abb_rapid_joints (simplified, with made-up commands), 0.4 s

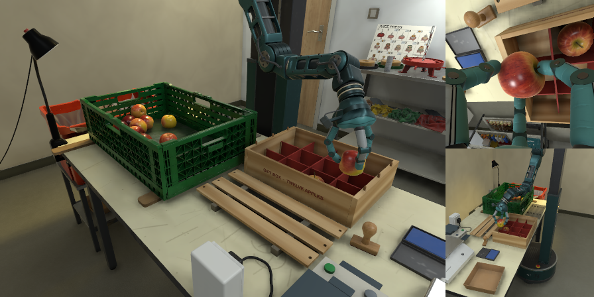R joints -80 27 74 -23 -57 -139, 210 539 171, 0 21 -98, -70 -70 -15, 56, tips 0 -37 152, 31 18 152, -31 18 152. Torso joints 765. Base. Camera 893 797 532, -59 -67 -45, -75 67 0
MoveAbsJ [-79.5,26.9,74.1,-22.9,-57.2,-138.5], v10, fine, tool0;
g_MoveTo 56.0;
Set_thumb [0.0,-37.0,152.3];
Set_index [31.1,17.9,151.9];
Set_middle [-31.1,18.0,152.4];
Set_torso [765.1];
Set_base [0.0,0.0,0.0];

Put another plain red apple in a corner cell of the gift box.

MoveAbsJ [-79.5,26.8,67.1,-25.0,-50.7,-135.0], v100, fine, tool0;
g_MoveTo 41.1;
Set_thumb [0.0,-20.1,147.3];
Set_index [13.0,7.5,145.2];
Set_middle [-13.1,4.0,144.4];
Set_base [-0.1,0.0,0.0];
